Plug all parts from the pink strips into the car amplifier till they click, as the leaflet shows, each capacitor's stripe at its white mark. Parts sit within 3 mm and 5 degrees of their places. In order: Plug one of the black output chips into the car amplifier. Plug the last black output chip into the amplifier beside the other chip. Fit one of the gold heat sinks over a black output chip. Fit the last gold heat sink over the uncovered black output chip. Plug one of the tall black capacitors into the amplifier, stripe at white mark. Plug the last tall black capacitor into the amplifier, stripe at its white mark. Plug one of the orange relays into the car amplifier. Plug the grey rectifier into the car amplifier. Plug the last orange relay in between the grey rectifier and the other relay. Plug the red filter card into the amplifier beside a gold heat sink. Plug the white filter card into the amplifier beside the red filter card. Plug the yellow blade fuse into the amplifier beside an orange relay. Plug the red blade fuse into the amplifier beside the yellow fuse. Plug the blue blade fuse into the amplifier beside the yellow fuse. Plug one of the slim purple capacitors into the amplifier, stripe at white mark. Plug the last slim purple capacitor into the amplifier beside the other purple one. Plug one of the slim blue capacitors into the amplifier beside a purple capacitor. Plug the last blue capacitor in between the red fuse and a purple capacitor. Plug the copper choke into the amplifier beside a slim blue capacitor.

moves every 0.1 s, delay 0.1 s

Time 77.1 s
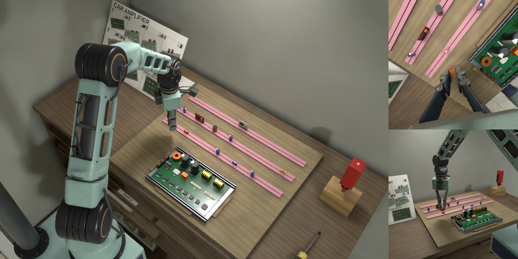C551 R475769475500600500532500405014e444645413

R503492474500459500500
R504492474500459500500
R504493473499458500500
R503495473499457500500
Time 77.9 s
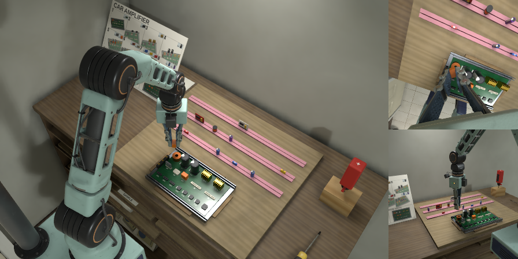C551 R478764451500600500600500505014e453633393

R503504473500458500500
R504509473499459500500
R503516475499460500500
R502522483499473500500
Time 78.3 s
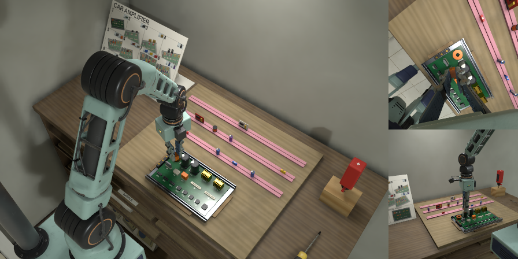C551 R479768438500600500573500569014e458631385

R501525492500487500500
R500519498500495500500
R500510499
hold
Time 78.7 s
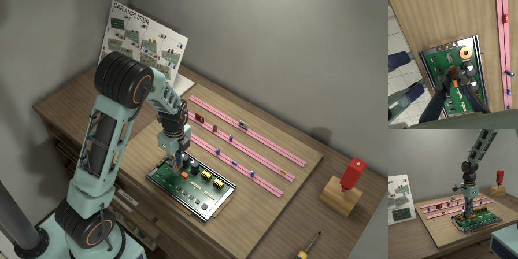C551 R480776436500600500563500577014e462633388

R500501500
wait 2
R500501500
R500502500
R500504500
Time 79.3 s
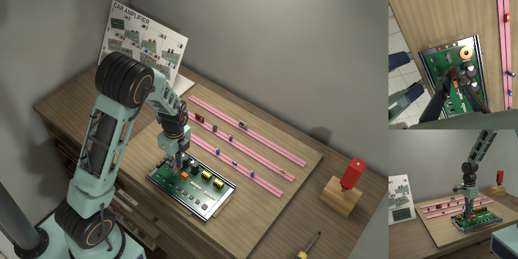C551 R480776436500600500563500577014e462634389

R500505500
R500505500
R500506500
R500508500
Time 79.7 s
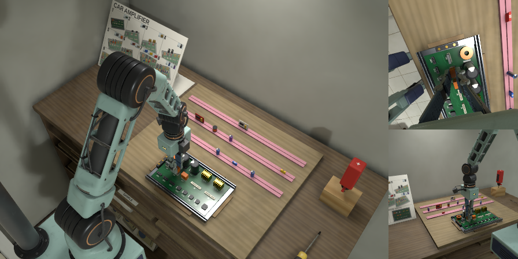C551 R480778435500600500563500577014e463635390

R500509500
hold
hold
R500504500
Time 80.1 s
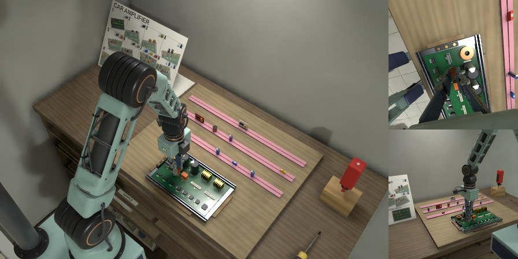C551 R480779435500600500563500577014e463635391

R500502500
hold
hold
R500502500500500500510
R500502500500500500508
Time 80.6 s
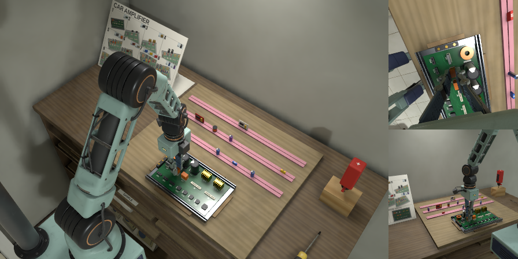C551 R480779435500600500563500577014e463635390

hold
hold
R500494501
R500485501
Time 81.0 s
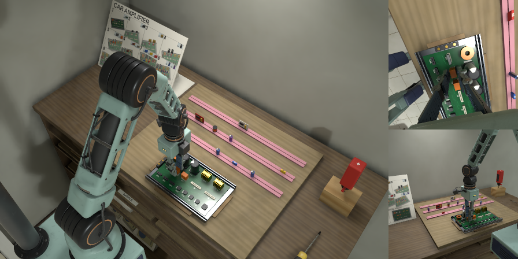C551 R480780435500600500563500577022e463635391

R501472504
R503461509
R507461522500500501504
R511472537
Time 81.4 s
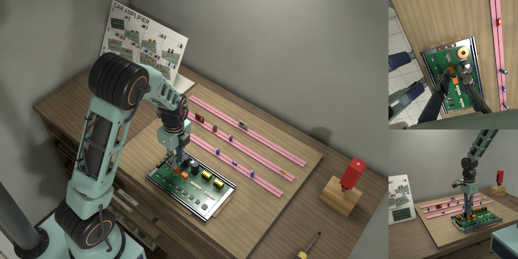C551 R480768438500600500563499577022e459631384

R515485548
R515495550499500500500
R516500552
R516504551
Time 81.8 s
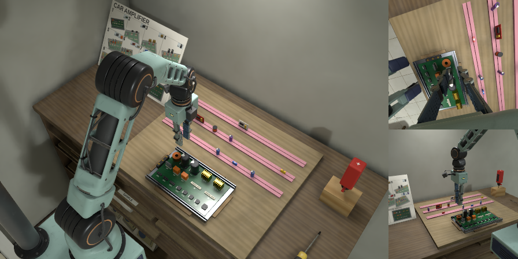C551 R486760456499600499564501577026e462635391

R516508551
R516511550
R516514550
R515518549
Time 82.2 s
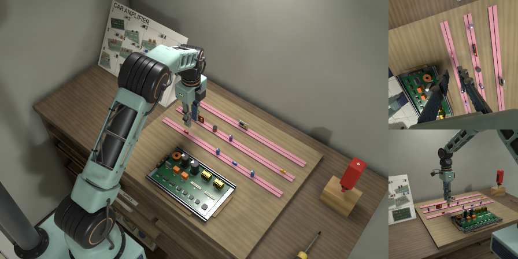C551 R493762479499600499563502577026e469649407

R513520542
R509520529
R505516515
R502511506
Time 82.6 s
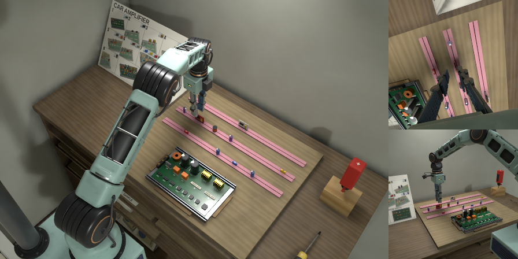C551 R498771497499600498564502577026e473667420

R500507502
hold
hold
hold
